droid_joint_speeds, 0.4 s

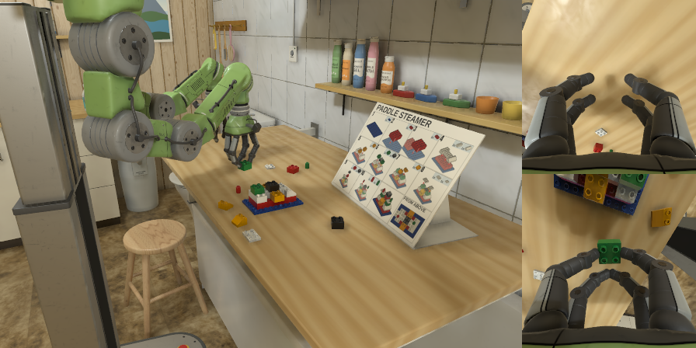R joints -45 -6 66 57 112 158 -50, 389 112 965, -1 1 -100, -90 -44 0, 25, tips 18 -19 145, 18 22 146, -18 5 146, -18 -4 146. L joints 42 -24 83 55 119 149 -51, 371 457 955, 0 0 -100, 63 78 0, 42, tips 19 29 147, 18 -29 147, -18 -29 147, -18 29 146. Torso joints 746. Base. Camera 132 -988 1360, 26 89 -36, 96 -29 -2

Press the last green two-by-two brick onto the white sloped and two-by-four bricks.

[0.34, 0.16, -0.14, 0.07, -0.29, 0.30, 1.19, 0.92, 0.000, 0.000, 0.000, 0.000, 0.000, 0.000, 0.000, 0.000, 0.000, 0.000, 0.000, 0.000, 0.00, 0.00, 0.00, 0.00, 0.00, 0.00, 0.00, 0.66, 0.000, 0.000, 0.000, 0.000, 0.000, 0.000, 0.000, 0.000, 0.000, 0.000, 0.000, 0.000, 0.000, 0.000, 0.000, 0.000]
